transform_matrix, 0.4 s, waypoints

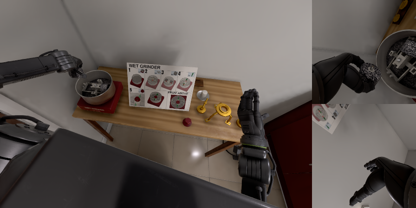R 429 -229 417, 88 -47 6, 41 82 40, 81, tips 13 -10 103, 18 89 104, 3 90 105, -11 90 102, -24 88 86. L 446 582 299, -9 51 -85, -98 -22 -3, 50, tips 14 -9 104, 20 -72 105, 5 -70 105, -9 -36 47, -18 -35 43. Base. Head 19 59. Camera 116 24 780, 49 16 -86, 32 -95 0
right matrix: 0.234 0.406 0.883 0.429 0.334 0.820 -0.466 -0.229 -0.913 0.404 0.056 0.417; gripper: 0.081; thumb: 0.013 -0.010 0.103; index: 0.018 0.089 0.104; middle: 0.003 0.090 0.105; ring: -0.011 0.090 0.102; little: -0.024 0.088 0.086
left matrix: 0.198 -0.976 -0.089 0.446 -0.832 -0.215 0.512 0.582 -0.519 -0.027 -0.854 0.299; gripper: 0.050; thumb: 0.014 -0.009 0.104; index: 0.020 -0.072 0.105; middle: 0.005 -0.070 0.105; ring: -0.009 -0.036 0.047; little: -0.018 -0.035 0.043
base: 0.000 0.000 0.000
head: 0.323 1.028

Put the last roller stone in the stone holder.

right matrix: 0.235 0.406 0.883 0.429 0.334 0.819 -0.466 -0.229 -0.913 0.405 0.057 0.418
left matrix: 0.177 -0.978 -0.108 0.468 -0.843 -0.207 0.496 0.599 -0.508 0.003 -0.862 0.202; gripper: 0.035; thumb: 0.016 -0.040 0.097; index: 0.019 -0.055 0.103; middle: 0.005 -0.056 0.102; little: -0.017 -0.034 0.043
head: 0.324 1.026
